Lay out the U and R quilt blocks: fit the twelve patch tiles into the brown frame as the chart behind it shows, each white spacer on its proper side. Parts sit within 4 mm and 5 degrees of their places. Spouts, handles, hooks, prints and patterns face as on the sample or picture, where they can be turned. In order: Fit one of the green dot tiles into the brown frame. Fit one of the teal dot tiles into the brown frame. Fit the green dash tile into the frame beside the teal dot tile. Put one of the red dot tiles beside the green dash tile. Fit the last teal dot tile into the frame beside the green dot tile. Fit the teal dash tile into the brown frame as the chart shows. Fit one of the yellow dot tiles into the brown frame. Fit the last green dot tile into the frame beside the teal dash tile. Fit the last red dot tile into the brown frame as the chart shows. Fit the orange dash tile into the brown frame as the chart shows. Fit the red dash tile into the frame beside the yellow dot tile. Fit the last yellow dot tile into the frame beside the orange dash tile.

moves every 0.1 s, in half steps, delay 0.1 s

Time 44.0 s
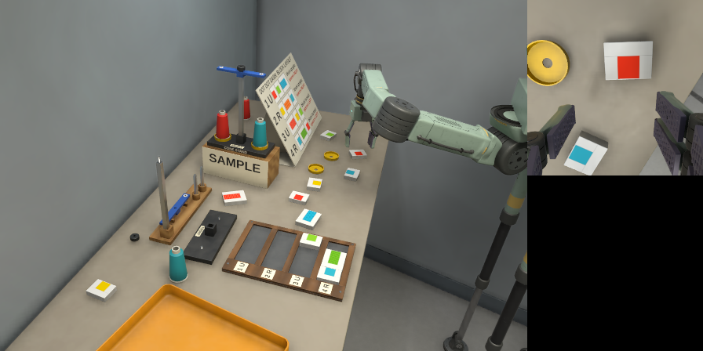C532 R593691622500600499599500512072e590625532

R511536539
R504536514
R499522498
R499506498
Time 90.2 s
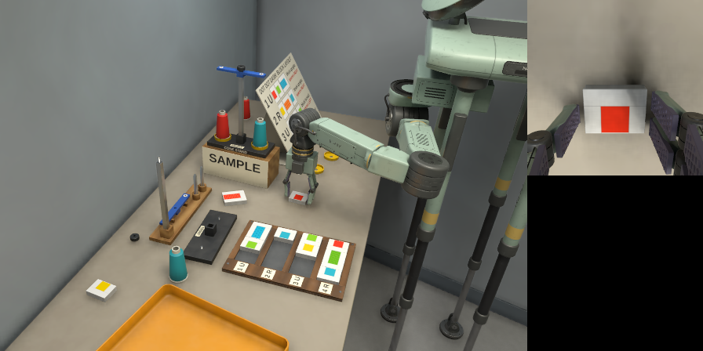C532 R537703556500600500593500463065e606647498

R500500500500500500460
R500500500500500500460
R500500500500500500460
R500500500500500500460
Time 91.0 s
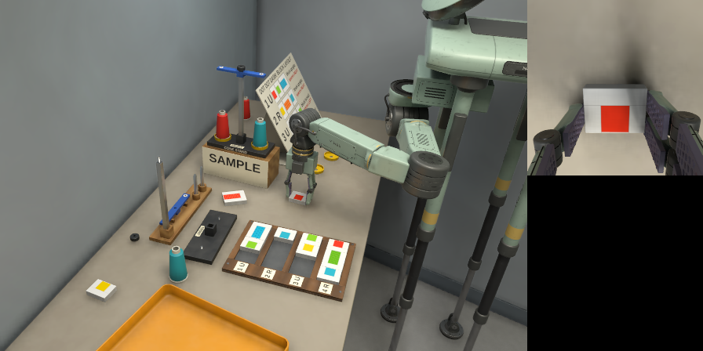C532 R537703556500600500593500463054e606646498

R498462496
R483454471500498500500
R468456443
R459466425
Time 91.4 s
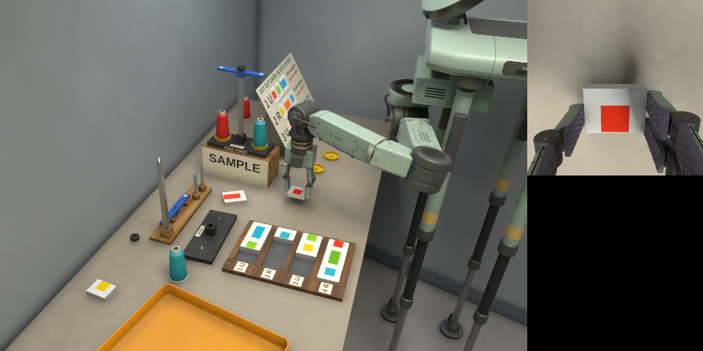C532 R533694550500600500593500464054e607642499

R453474416500498500500
R453482416
R451486412498498500500
R451490412
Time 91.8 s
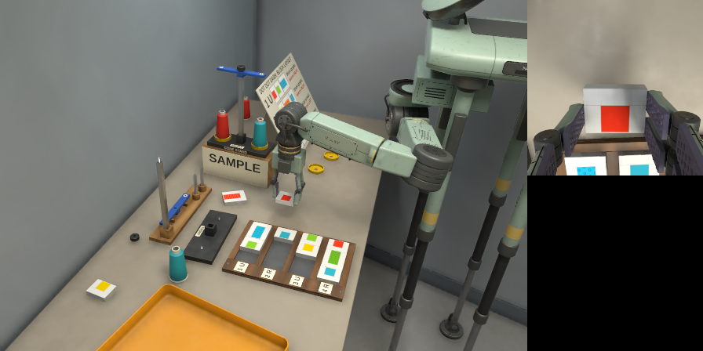C532 R523689531501600501594500465054e606641499

R451492414498496502500
R451496412
R453500412
R451502412498498500500
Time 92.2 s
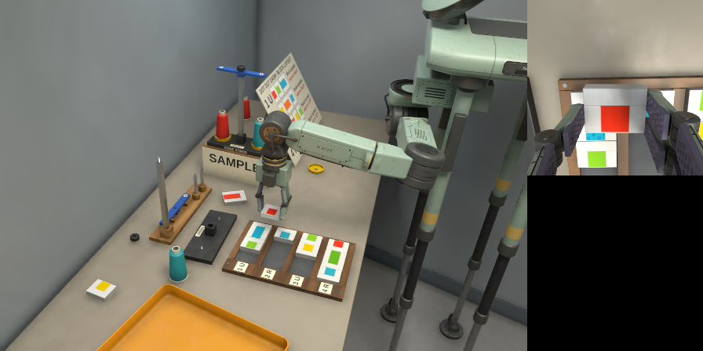C532 R512688512500600501594500467054e600641500

R451504414
R451508414496498502500
R453514416
R462528433498498502500
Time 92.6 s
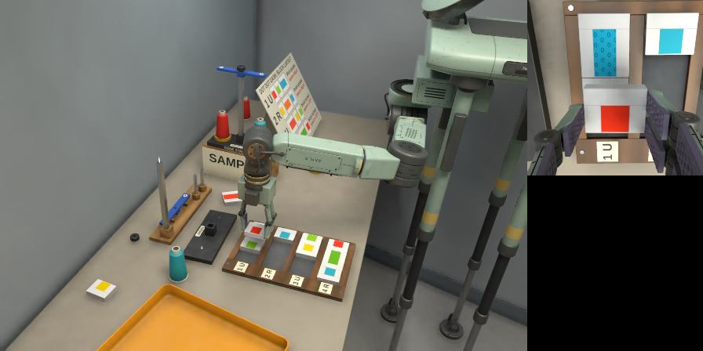C532 R502689493500600501595500468054e590641503

R472544455
R485546477
R496538494498500500500
R500522502
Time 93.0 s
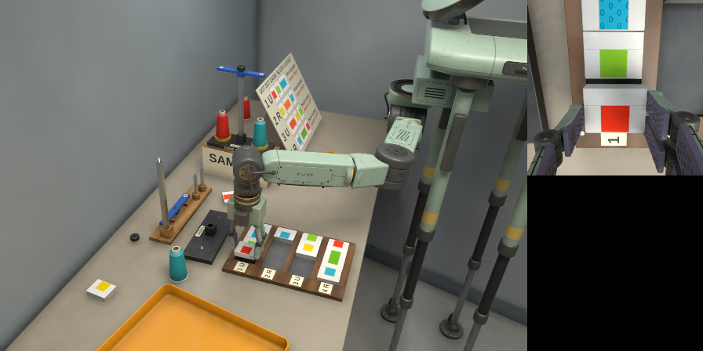C532 R498698486500600500595500469054e586646503

hold
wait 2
R498502502
R498504506
R500504504
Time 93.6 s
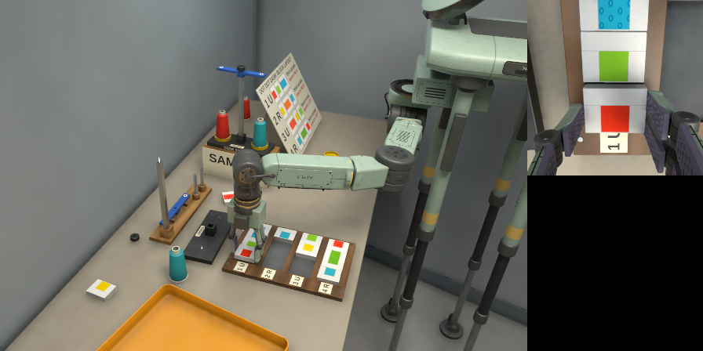C532 R498699487500600500595500469054e586646503

R500506500
R500506500
R500508502
R500506500
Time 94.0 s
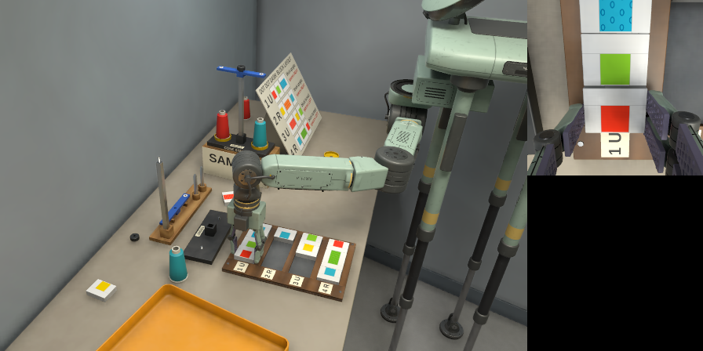C532 R498700487500600500595500469054e587647503

R500506500500500500510
R500502500500500500506
hold
hold
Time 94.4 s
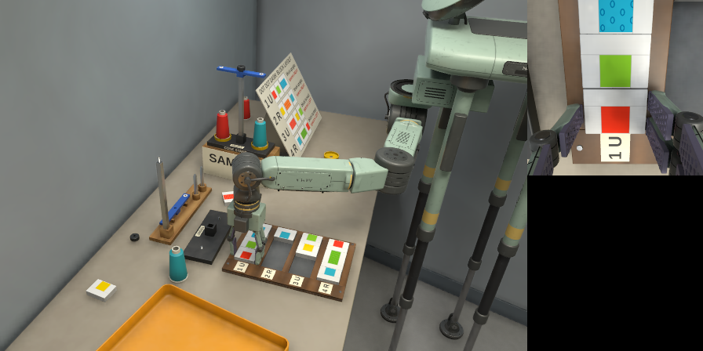C532 R498701487500600500595500469060e587647503

R500500500
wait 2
R500478500
R502454502500496500500
R509434516500480500500
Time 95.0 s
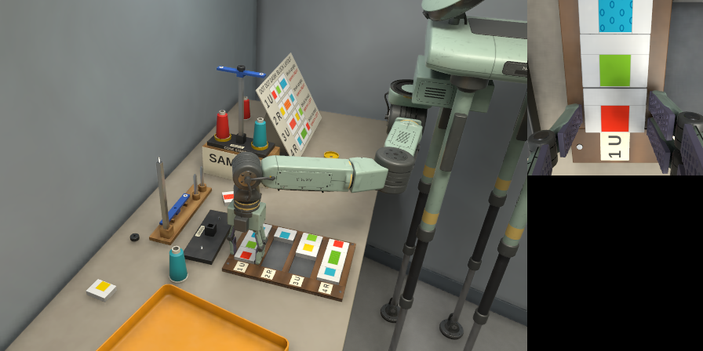C532 R498698487500600500595500469061e587645504

R515424531500458500500
R524428545500442500500
R528442557500432500500
R532452567500428500500
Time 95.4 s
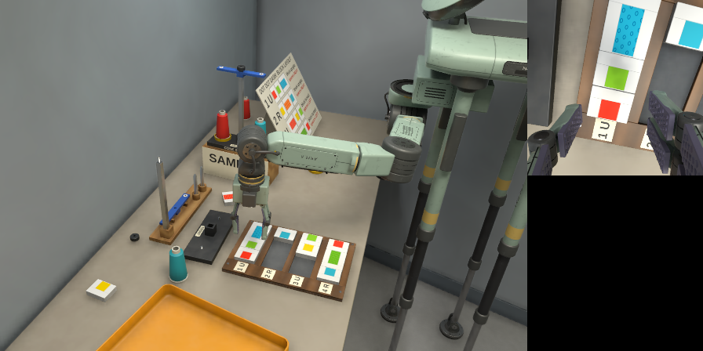C532 R502683495500600499600500503060e592637503

R537454577502428500500e536448501
R539458583502428500500e534442505
R539462587502428498500
R537468589502428498500
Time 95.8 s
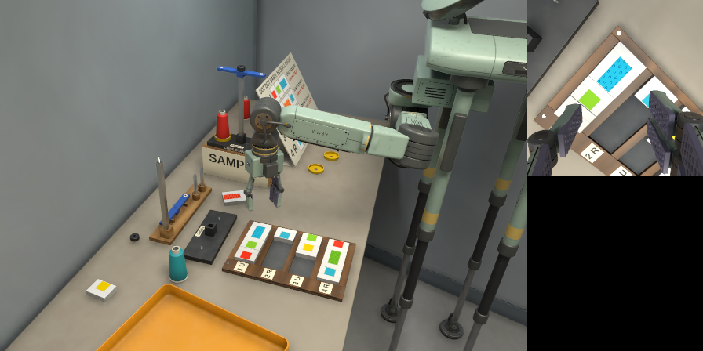C532 R511672515500600499580501560060e600626503

R535474585502428500500e518472505
R535476585502428500500e518476505
R535478587502428500500
R533478587502428500500e506474510
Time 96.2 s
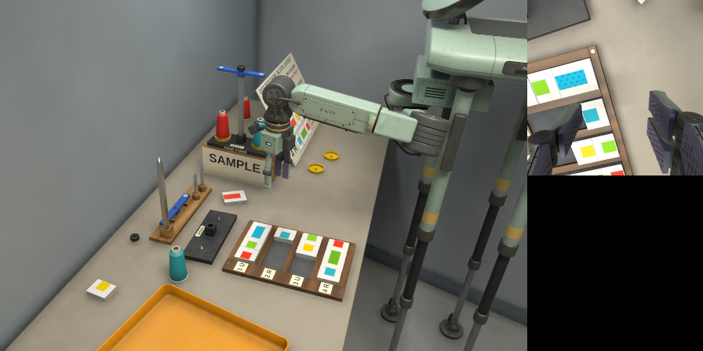C532 R518667531500600499543501590060e604619505

R533476587502428500500e494496502
R531474585502428500500e490492504
R529472583502426500540e482494507
R527470581502428500540e472502505
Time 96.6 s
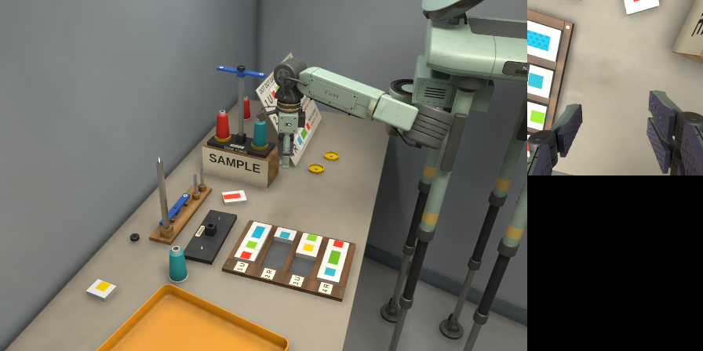C532 R525662550499600499489501599060e602616506

R523468581502428498540e464500507
R521464583502428498540e454498512
R521460585502430500540e447502516
R517458589502432500540e435500522
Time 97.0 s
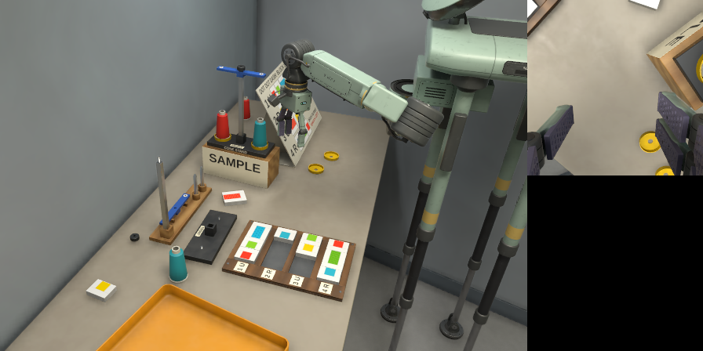C532 R530654568500600499439500579084e593616509

R511456590502438500500e429492533
R507452594502444500500e427480543
R503452594500452500500e426478551
R495454592500456498500e428470561
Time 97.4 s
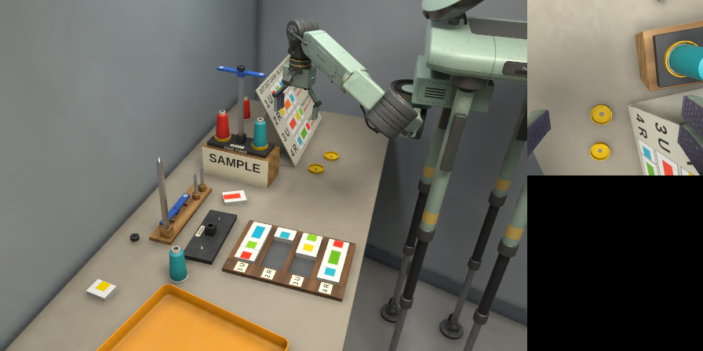C532 R533644588499600500411500545118e577612518

R487458591502460498500e440462566
R477460591502464500500e447458572
R467464591502470502500e453456578
R453472586500478500500e459460580
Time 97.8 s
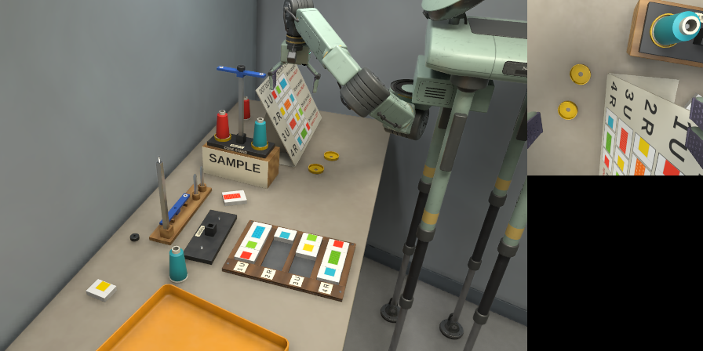C532 R529634608500600499401500517120e565603534

R441480580500486500500e455474582
R429488575502490502500e447492582
R422496569502492502500e447504580
R422502559502494502500e455508574
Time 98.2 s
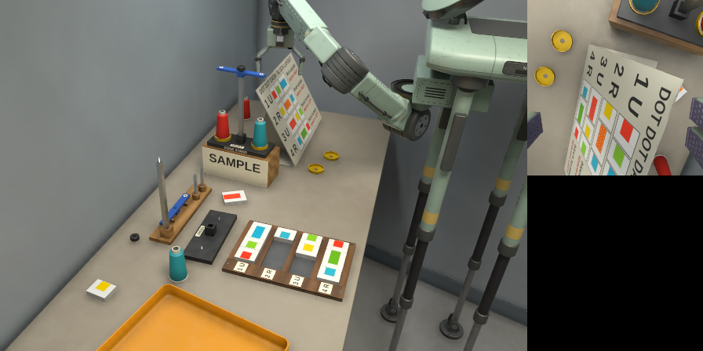C532 R516630626501600499400501506120e554600553

R430504549500496502500e464508565
R445504534
R461504521
R478502509
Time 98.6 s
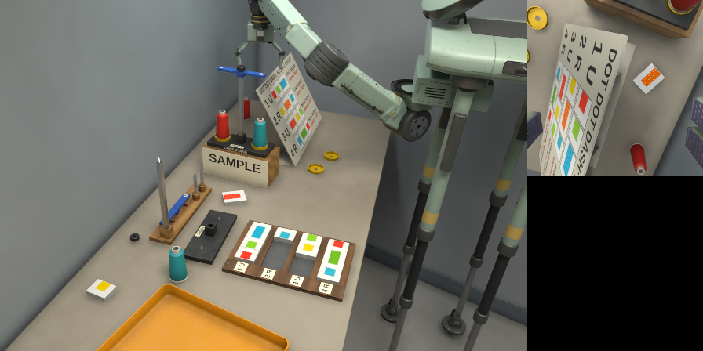C532 R502630636501600499400501503120e547601566

R492502502
hold
hold
hold
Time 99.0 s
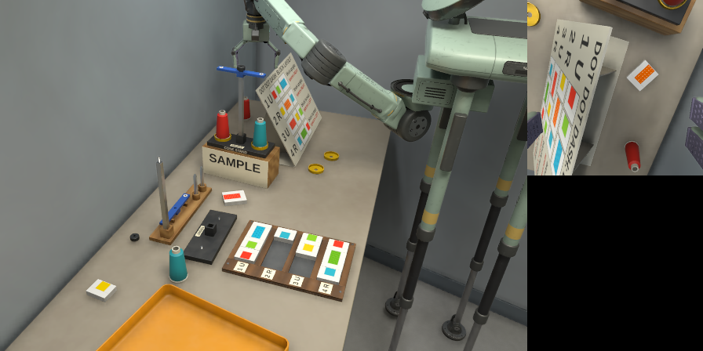C532 R501631636500600500400500503120e547601566

hold
B498500495
B492500482
B486500465
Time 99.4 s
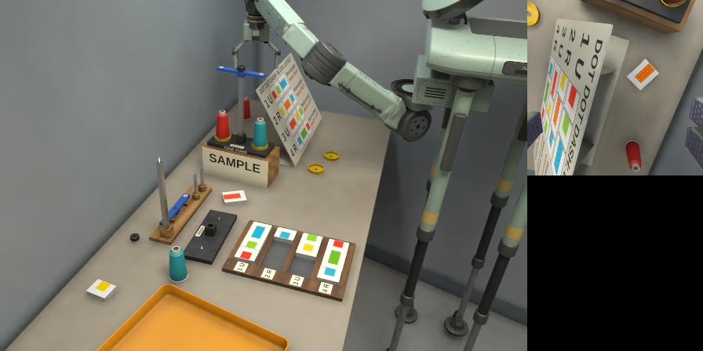C532 R503631640501600500400501506120e548601568

B481499451
B479499446
B481499452
B487500466
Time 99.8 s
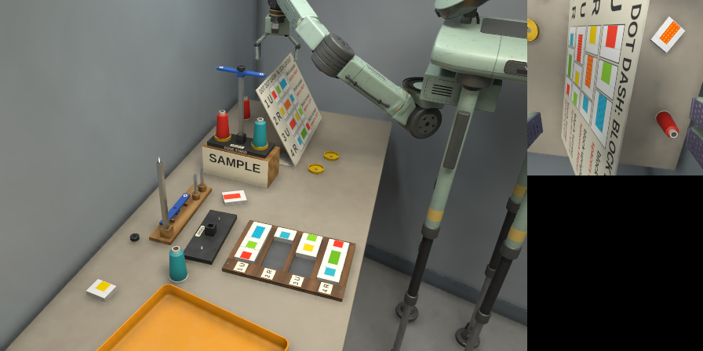C532 R524631662500600499402500521120e557601585

B494500483
hold
hold
hold
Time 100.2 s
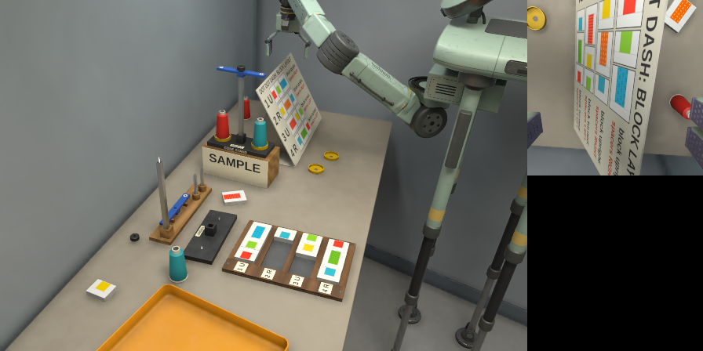C532 R528631666500600499403500523120e559601588

hold
hold
hold
R500492500e500492500
R500478500e500478500
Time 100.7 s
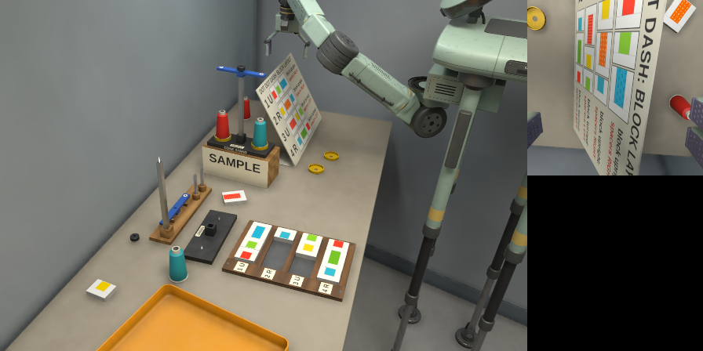C532 R528630666500600500403500523120e559600588

R500468500e500468500
R500472500e500470500
R500486500e500484500
hold
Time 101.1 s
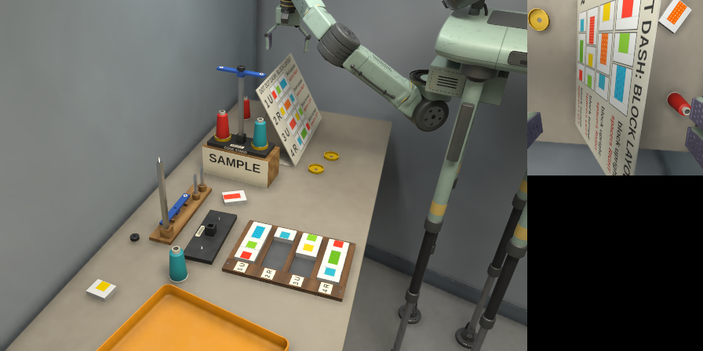C532 R528625666500600500403500524120e559595588

hold
R481498490500506500460
R458496479500512500460
R433500469500518500460
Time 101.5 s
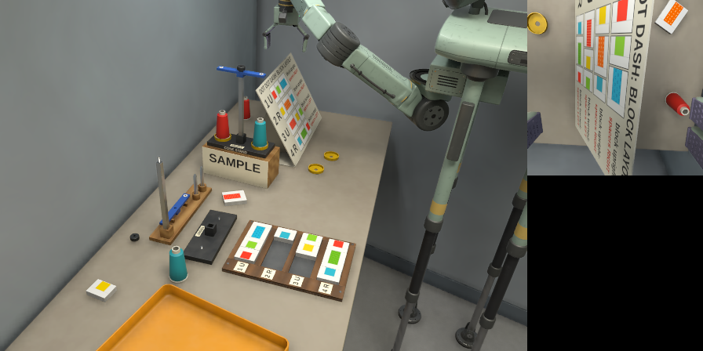C532 R521624663500600500405500530113e559596588

R414504461500524500460
R410512458500528500462
R405522457500532502500
R408536461500534502500
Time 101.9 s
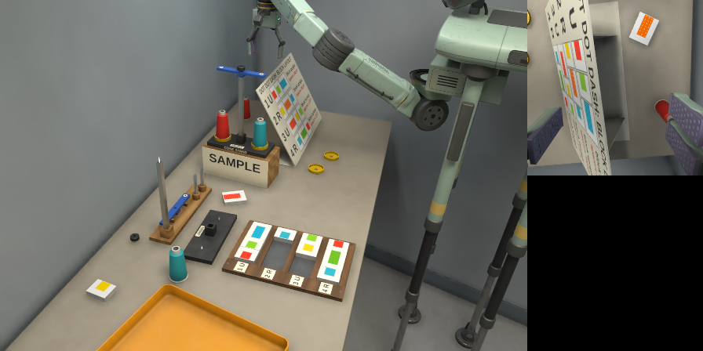C532 R504627655501600500412501547083e555601590

R413550463500534502500
R422566467500530502500
R436578472500526502500
R450592479499524502500
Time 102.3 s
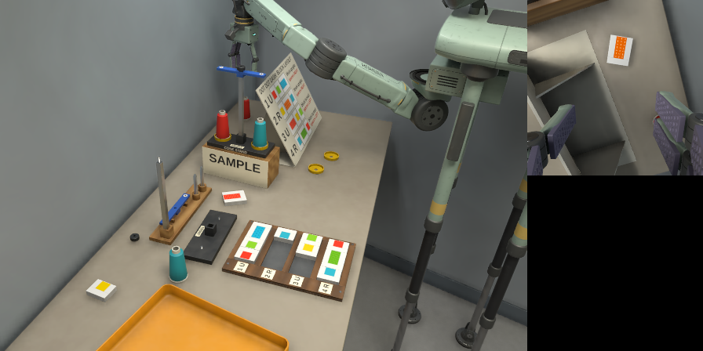C532 R486643647501600500426500567072e551609591

R464600486499520502500
R477602491500512502500
R488602493500506502500
R497606495
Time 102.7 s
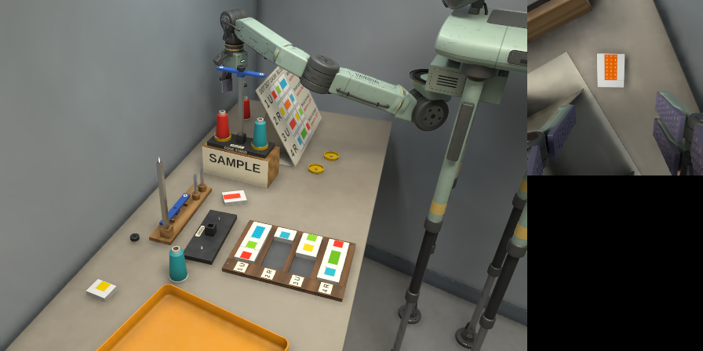C532 R482666645500600500432500574072e547620586

R499604496
R501594496
R502582493
R502564493
